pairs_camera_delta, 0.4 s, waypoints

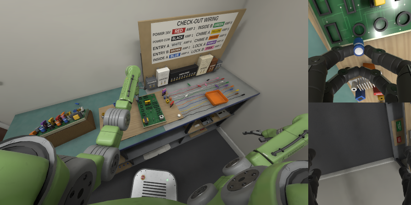R 565 238 564, 0 62 79, -12 -78 61, 126, tips 18 -74 147, 18 74 147, -18 74 147, -18 -74 147. L -151 -28 822, -9 62 78, 4 78 -62, 8, tips 19 12 145, 18 -12 145, -18 -5 142, -18 5 142. Base. Camera 717, 0 -62 -79

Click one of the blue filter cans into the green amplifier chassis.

R: position x=+0 y=+0 z=+0 rotation rx=+0.1 ry=+0.0 rz=+0.0 middle middle_x=+0 middle_y=+0 middle_z=+0 | L: position x=+17 y=+3 z=+7 rotation rx=+0.4 ry=-0.3 rz=-0.3 grip=-8 thumb thumb_x=+0 thumb_y=-22 thumb_z=-12 index index_x=+0 index_y=+33 index_z=-20 middle middle_x=+0 middle_y=+24 middle_z=-16 ring ring_x=+0 ring_y=-25 ring_z=-16 | base forward=+0 left=+0 turn_left=+0.0
